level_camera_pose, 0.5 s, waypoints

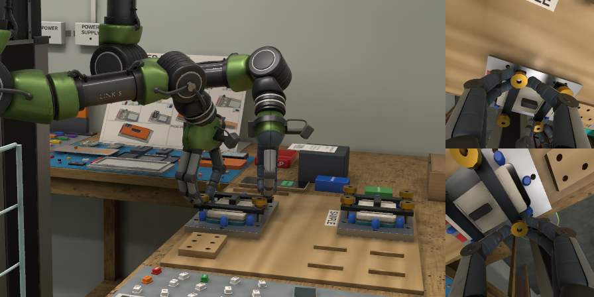R -30 348 1300, -1 100 -1, -63 -2 -78, 24, tips 0 -23 145, 12 19 147, -12 18 146. L 97 348 1354, 1 100 1, -1 1 -100, 23, tips 0 21 145, 12 -18 147, -12 -19 146. Base. Camera 411, 1 20 98, 100 -3 0
R492587575499600499437498422024t500500500i500500500m500500500 L524587588501600501499501400023t500500500i500500500m500500500 B500500500

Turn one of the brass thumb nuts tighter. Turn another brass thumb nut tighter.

R493587575499600500429500430002t500520493i500484494m500485494 L524587588500600500487500401002t500483494i500515495m500516495
